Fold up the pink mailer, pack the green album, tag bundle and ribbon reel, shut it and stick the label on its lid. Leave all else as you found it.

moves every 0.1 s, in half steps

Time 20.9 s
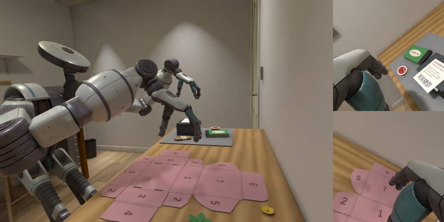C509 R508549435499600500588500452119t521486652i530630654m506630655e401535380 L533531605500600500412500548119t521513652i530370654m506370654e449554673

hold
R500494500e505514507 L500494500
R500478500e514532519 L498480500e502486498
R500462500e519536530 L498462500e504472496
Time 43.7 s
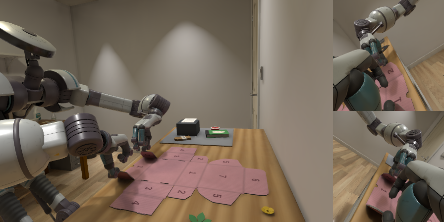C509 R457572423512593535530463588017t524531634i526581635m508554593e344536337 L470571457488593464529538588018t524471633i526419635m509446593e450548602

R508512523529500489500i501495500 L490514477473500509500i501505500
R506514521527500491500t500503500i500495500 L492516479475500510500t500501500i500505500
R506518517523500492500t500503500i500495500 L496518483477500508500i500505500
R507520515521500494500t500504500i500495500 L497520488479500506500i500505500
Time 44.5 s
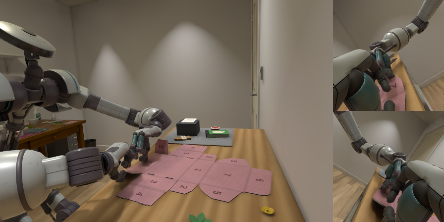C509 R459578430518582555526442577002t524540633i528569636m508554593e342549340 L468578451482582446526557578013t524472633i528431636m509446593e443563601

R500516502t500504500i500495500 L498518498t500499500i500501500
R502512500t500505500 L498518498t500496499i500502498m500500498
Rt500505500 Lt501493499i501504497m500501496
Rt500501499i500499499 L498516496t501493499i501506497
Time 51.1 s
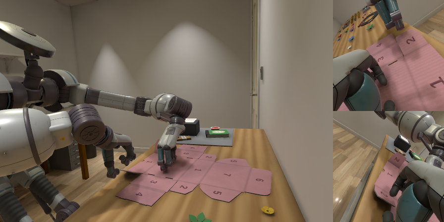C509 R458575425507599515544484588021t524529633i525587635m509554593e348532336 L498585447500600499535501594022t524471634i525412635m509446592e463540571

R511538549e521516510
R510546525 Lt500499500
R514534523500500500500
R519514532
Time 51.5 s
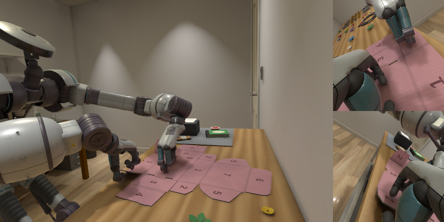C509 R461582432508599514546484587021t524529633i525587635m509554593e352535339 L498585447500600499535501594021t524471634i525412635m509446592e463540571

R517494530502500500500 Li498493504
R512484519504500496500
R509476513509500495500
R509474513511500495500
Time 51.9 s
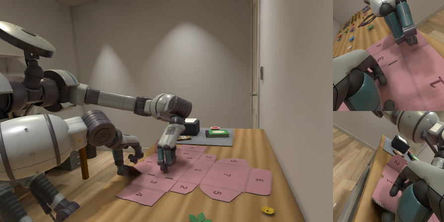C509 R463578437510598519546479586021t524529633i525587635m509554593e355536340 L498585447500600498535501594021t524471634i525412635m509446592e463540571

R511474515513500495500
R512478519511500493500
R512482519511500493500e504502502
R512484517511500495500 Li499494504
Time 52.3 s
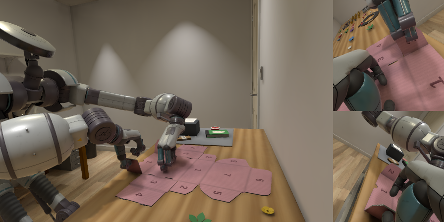C509 R465573441514595526544470585021t524529633i525587635m509554593e356538340 L498585447500600498535501594021t524470634i525412635m509446592e463540571

R509492511
Li499494503
hold
hold
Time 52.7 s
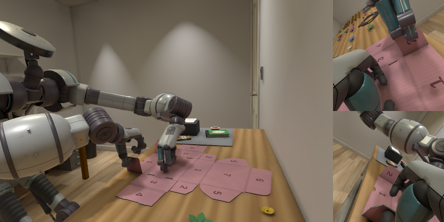C509 R466572442515595528544468584021t524529633i525587635m509554593e356538341 L498585447500600498535501594021t524470634i525412635m509446592e463540571

R507492509502500498500i500496500
R512486517504500498500i500495500 Li499495503
R516494524511500495500i501495500
R516508524519500490500i501495500
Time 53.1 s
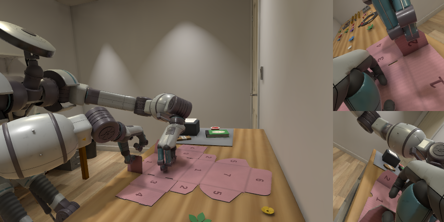C509 R468570446516593531543464583019t524529633i526582635m509554593e358539342 L498585447500600498535501594021t524470634i525412635m509446592e463540571

R512516519525500486500i501495500
R511518515525502486500t500499500i500495500
R511518513521502488500i500495500
R509520511517500492500i500495500
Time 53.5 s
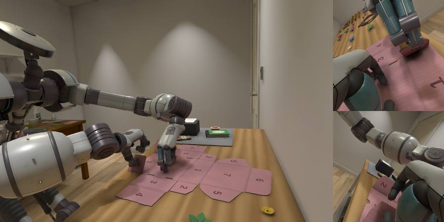C509 R470573450525585547540447575016t524529633i526576636m509554593e355550344 L498585447500600498535501594021t524470634i525412635m509446592e463540571

R507522509511500495500i501495500e493528509
R507524507i501495500
R506522505i501495500
R504522504i500495500
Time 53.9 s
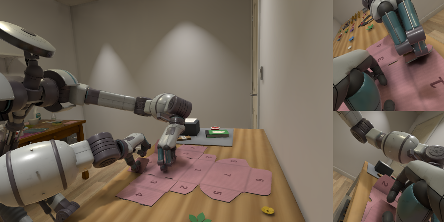C509 R471577452527582551538443573013t524529633i527570636m509554593e354555346 L498585447500600498535501594021t524470634i525412635m509446592e463540571

R502518502i500495500
R502514500t500503500i500498499m500500499 Li499495503
R502512498t501506499i501497497m500500497
Rt501508498i501495496m500499496
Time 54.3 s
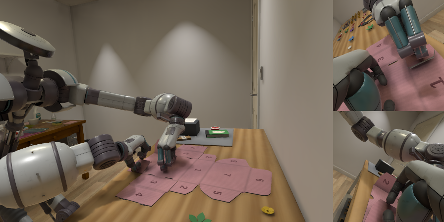C509 R471579452527582550539443573008t524532633i528566634m509554592e354555346 L498585447500600499534501594021t524470634i525412635m509446592e463540571

Rt501507499i501495498m500500496
Rt500505499i501496499m500500496 Li499495503
Rt500504499i500497500m500500496
Rt500506499m500500496
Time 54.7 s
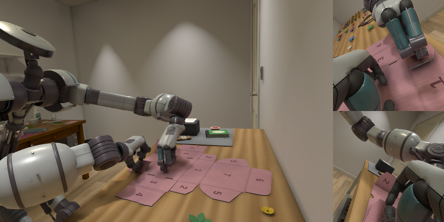C509 R472579452526582550539443573000t525539631i529560632m509554586e354556347 L498585447500600499534501594021t524470634i525412635m509446592e463540571

R500498500 L504502504
R499486494498500502500t500499502i499508502m500500501 L506468517502502500500
R495474487494500503500t500492502i497521503m500502505 L512438537502508500500i499497502
R495464485489500505500t500488502i497525502m500501506 L520428562502512498500i500502498e505460531
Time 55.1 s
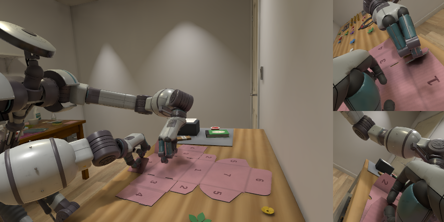C509 R471577451525584548539445574001t525540632i528568634m509554586e354553345 L499578450500600499537501593023t524470634i524408638m509446592e464537573

R495466485487498507500t499489502i497521501m500501505 L520440580500514500500i501504497e497466548
R504474482485496507500t499494500m500499504 L515450592496514504500i501504498e490480559
R512486481483496508500i500503500 L503462597491512507500e479496574
R518492482481496508500 L484476599485506511500e465512595
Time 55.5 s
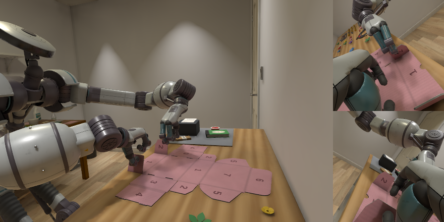C509 R472571446520590538540457581022t524529633i525588635m509554592e358545343 L501566471498600494546506588021t524471634i525412636m509446592e461533586

R520494482481494508500i500499500 L468486599479502512500e456518604
R518498484481494508500 L462496597479500512500
R520496484481496508500e538466506 L468508579481500512500
R520498482483496508500 L480534544487500509500
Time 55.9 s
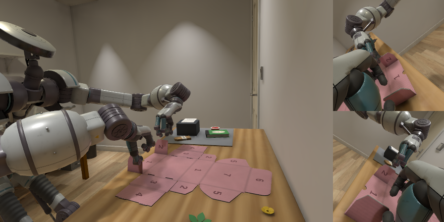C509 R476571442513596526539471587021t524529633i525588635m509554592e365539345 L493566489491597480545522586021t524471634i525413636m509446592e451537607

R520498480483494508500 L487554507493500505500
R520500480481494510500 L488552481498500504500
R520498482481496508500 L481536466495500506500e501518486
R518498484481496508500 L474510457491498505500
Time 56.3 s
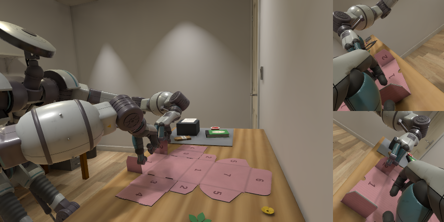C509 R479571437506599513537485592021t524529633i525588635m509554592e373533347 L490575484488596476544527585021t524471634i525413636m509446590e449543608

R518500482481496508500 L468496455491494505500
R522504478483496508500 L466498455496490504500m500500503
R525516474485496507500 L470498457498490500500
R525526472489496505500 L470500457498490500500m500500501
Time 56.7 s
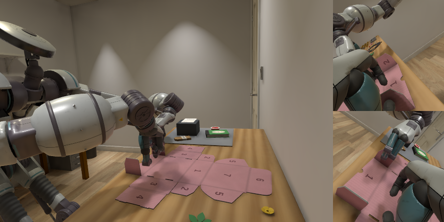C509 R483572433501600503535497594021t524529633i525588635m509554592e380530350 L484574476488595473539530587021t524471634i525413636m509446593e449545607

R523536470494498501500 L470500457498490500500e503500494
R523542468496500500500 L472500461500490500500m500500499
R519542472e504510504 L475498467500492500500
R512538485e502508502 L486500481
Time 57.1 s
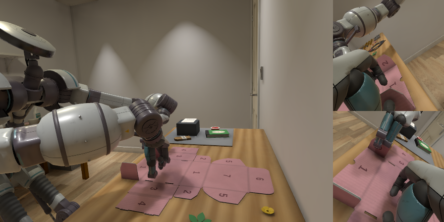C509 R488581426500600500534500594021t524529633i525588635m509554592e382532352 L478574467489595472533530590021t524471634i525413636m509446593e449545605

R504528496 L496500496498498500500
R500522500
R500516500
R500510500
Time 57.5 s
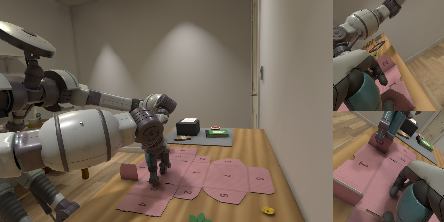C509 R489585426500600500534500594021t524529633i525587635m509554592e382534353 L478574467490595471532531589021t524471634i525413636m509446593e449545605

hold
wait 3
Ri500500501 L500498500
L498496500
hold
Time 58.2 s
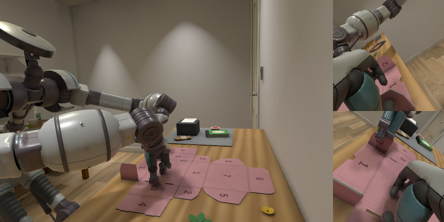C509 R489585426500600500534500594021t524529633i525587635m509554592e382534353 L477573467490595471532531589021t524471634i525413636m509446593e449545605

L500500500
hold
Ri500501502 Li500501500
L500494496494498501500t500496500i500504500
L501486490485496507500t500495500i501505500
Ri499501501 L499490486479496508500i501505500
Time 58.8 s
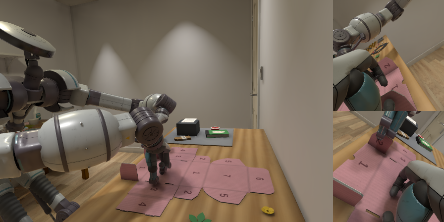C509 R489585426500600500534500594021t524529633i525587635m509554592e382534353 L478572466488593466531536588017t524468634i525416636m509446593e448547606

L496502482477498508500i501505500
L496512483477500508500t500503500i500505500
L496514483477500508500i500505500e482538498
L497516486481500506500i501505500
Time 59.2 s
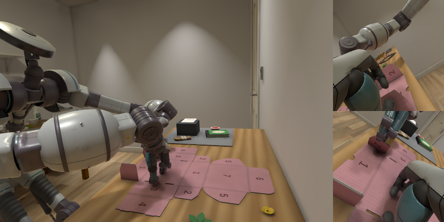C509 R489585426500600500534500594021t524529633i525587635m509554592e382534353 L476573462484586451527552581014t524468634i526422636m509446593e445555606

L497516488487500505500t500502500i501505500
L497520490492500503500i501505500
L497522492i500505500
L499522494i500505500
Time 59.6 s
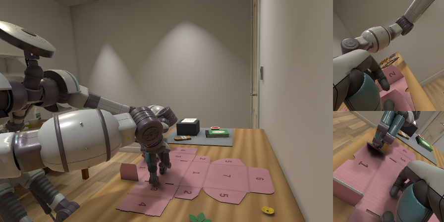C509 R489585426500600500534500594021t524529633i525587635m509554592e382534353 L476576459482582445526558577012t524470633i527428636m509446593e442560605

L498520496i500505500
L500518498t499500500i500503500
L500518500t500497500i500502499m500500499
L500518498t501495499i501504498m500500496
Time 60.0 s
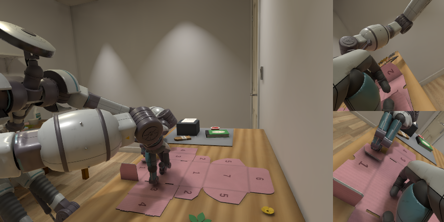C509 R489585426500600500534500594021t524529633i525587635m509554592e382534353 L476578459482582446526557578008t524467633i527433636m509446592e442561604

Lt501493498i502506496
Lt501493498i501506497m500500496
Ri499502501 Lt500494499i500505498m500500496
Lt500495500i500503500m500500496
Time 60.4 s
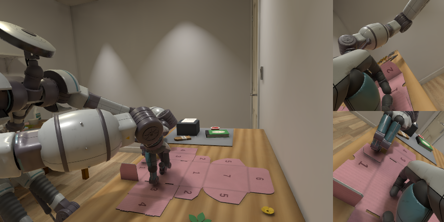C509 R489585426500600500534500594021t524529633i525587635m509554592e382534353 L476580459482583446526556578000t525460631i529439632m509446587e442561604

R500496496 L500498500t500496500i500501500
R505466490 L503474512502500500500t500502502i499492502m500500501
R514444477502500500500 L509448529506500499500t500508503i497480503m500499504e510458521
R529452453506498499500i500499499 L519432550513500495500t500512502i497475502m500499505e513438531
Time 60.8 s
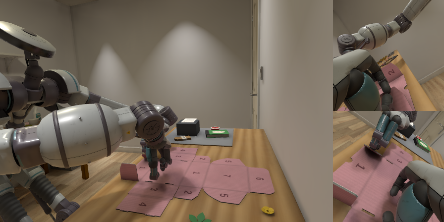C509 R490579423500600501534499594022t524529633i525589636m509554592e382531352 L477574462483584448527555579001t524460633i528432634m509446587e443557607

R539478433508498497500 L534438562519500494500t500511501m500500506e515436528
R546494424508500497500 L563460554523500492500i499490500e524442506
R546498422508500497500 L589484539525500492500i499497500e532452479
R548496422508498497500 L604500522523502494500e541462454
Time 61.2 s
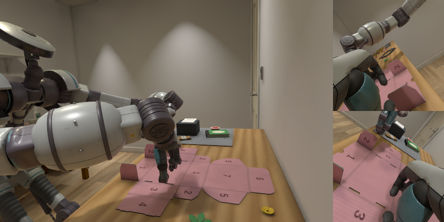C509 R499575408503600508533492594021t524529633i525588635m509554592e385531354 L489566474488591461529540587021t524471634i525413635m509446592e447545609

R543502426506498497500 L609510511523502492500
R539514433506500497500 L610520501523500492500
R531522449504500498500 L607524490521498492500
R517516471 L604534480517500494500e541478414
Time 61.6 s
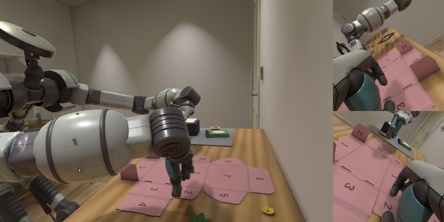C509 R508578395504599514532486594021t524529633i525588635m509554592e390533359 L512569476491597476531526592021t524471634i525413635m509446593e456540594

L601540472515500493500e540478403
L600542467515500491500e536480395
L585538468513500493500e528482400
L548522481509498495500
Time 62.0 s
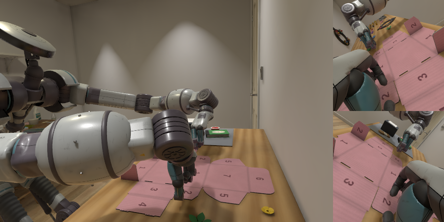C509 R508578394504599513532486594021t524529633i525588635m509554592e391533359 L531577471494599484532517593021t524471634i525413635m509446593e464536572

L517508494
hold
hold
hold
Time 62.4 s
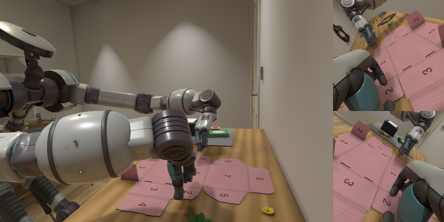C509 R508578394504599513532486594021t524529633i525588635m509554592e391533359 L535578470495599486531514594021t524471634i525413635m509446593e465536570

hold
L500502496
hold
L500500498
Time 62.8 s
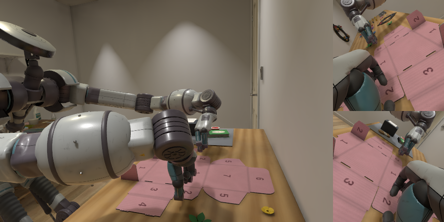C509 R508578394504599513532486594021t524529633i525588635m509554592e391533359 L535579469496599487531514594021t524471634i525413635m509446593e465536570

hold
hold
R502518502 L498518496
R503532506e504506504 L497532492
R505536509 L497534490
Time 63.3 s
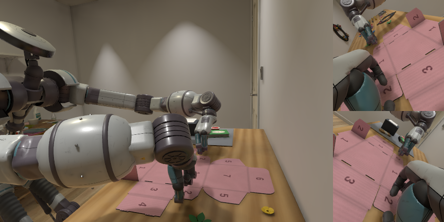C509 R509582394504599513532486594021t524529633i525588635m509554592e391534360 L535582468496599487531514594021t524471634i525413635m509446593e464537569

R505524509 L497524490
R503514512498500500500 L495514487502500498500
R504504517496500500500 L494506483504500498500
R508502521494498501500 L492506479506500499500
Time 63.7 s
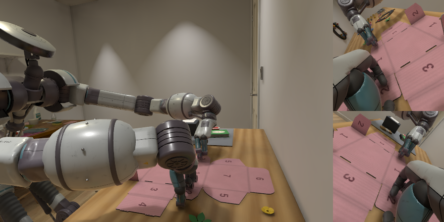C509 R510585397504599512532488594021t524529633i525588635m509554592e392535361 L534585466496599488532512594021t524471633i525413635m509446593e464538567

R508504521492500503500 L494506479508500497500
R507502515487500505500 L496506483513500495500
R503502506483500506500t501500501 L497504490517500494500
R502498502479500508500 L499500492521500494500t500499499
